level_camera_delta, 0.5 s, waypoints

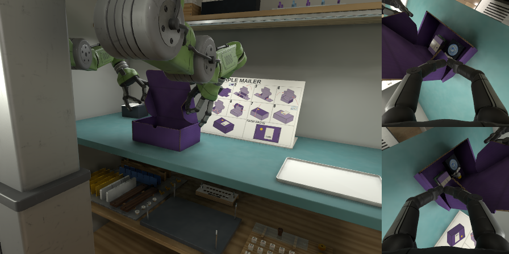R 10 169 909, -48 79 38, -31 -56 77, 0, tips 19 -10 147, 18 4 144, -18 71 145, -18 -66 147. L -205 157 1038, 56 79 -23, -83 54 -14, 0, tips 19 10 147, 18 -6 144, -18 -66 147, -18 66 147. Base. Camera 320, 1 25 97, 100 -3 0

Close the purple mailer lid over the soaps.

R494538488503499497500t500500500i500500498m500482504 L490535485503500498500t500500500i500503502m500500500r500501500 B500500500
